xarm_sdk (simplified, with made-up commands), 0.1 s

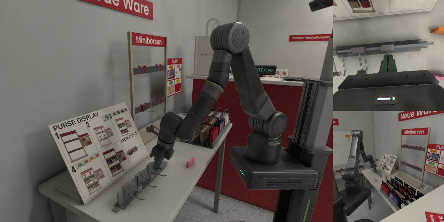R 562 92 59, 28 -16 -95, -50 -87 0, 3. Base. Camera 534 813 524, -2 -96 -29, -100 2 1
arm.set_servo_cartesian([562.3, 91.5, 58.7, 180.0, -19.0, -29.9])
arm.set_gripper_position(20)
base.move(0.0, 0.0, 0.0)

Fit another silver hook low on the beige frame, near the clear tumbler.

arm.set_servo_cartesian([561.5, 91.7, 71.3, 180.1, -19.1, -30.0])
arm.set_gripper_position(0)
